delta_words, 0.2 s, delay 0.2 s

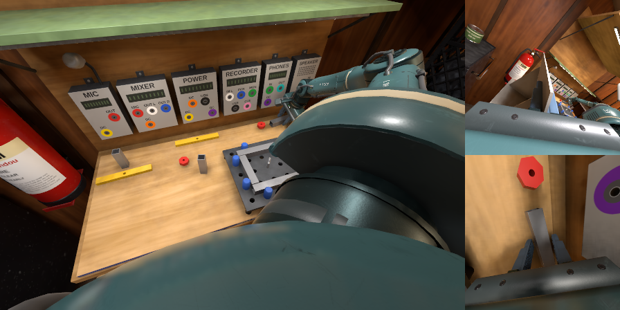R 233 514 684, -18 91 36, -40 -41 82, 37. L -554 140 -309, -6 1 100, 87 -48 6, 3. Base. Head -49 48. Camera 549, 0 75 67, 100 0 0

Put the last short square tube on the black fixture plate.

R left 1 near 1 tipaway 0 close 37 L up 1 tipaway 1 close 2 B500500500
